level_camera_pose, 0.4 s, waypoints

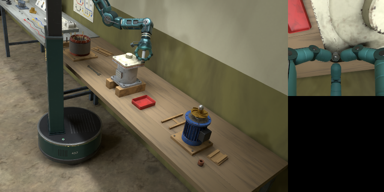R 93 760 1733, 0 100 0, 3 0 100, 18, tips 0 -17 136, 15 9 137, -15 9 137. Base. Camera 986, 7 51 86, 99 -13 0
R523690683500600500503500600018t500500500i500500500m500500500 B500500500

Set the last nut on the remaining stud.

R523689683500600500504500600024t500497501i503502500m497502500
